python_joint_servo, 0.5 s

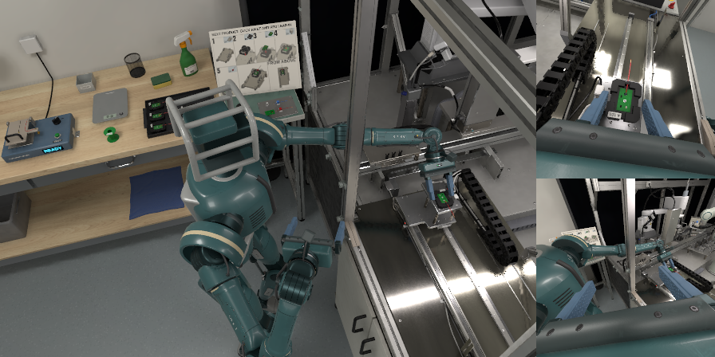R joints 57 42 -2 120 -57 85 -18, 326 -142 432, 3 96 -28, 99 1 15, 110. L joints 66 28 -31 30 -96 79 -76, 675 292 76, 33 -64 -69, -89 -46 0, 59. Torso joints 476. Base. Camera 450 -717 1368, -24 58 -78, 96 27 -9
right.servo_j([1.003, 0.736, -0.032, 2.098, -0.998, 1.483, -0.314])
right.gripper.move(0.110)
left.servo_j([1.156, 0.481, -0.546, 0.529, -1.678, 1.377, -1.325])
left.gripper.move(0.059)
torso.move(0.476)
base.move(0.000, 0.000, 0.000)

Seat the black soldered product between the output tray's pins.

right.servo_j([1.004, 0.736, -0.031, 2.099, -0.997, 1.483, -0.312])
left.servo_j([1.154, 0.537, -0.544, 0.628, -1.669, 1.421, -1.250])
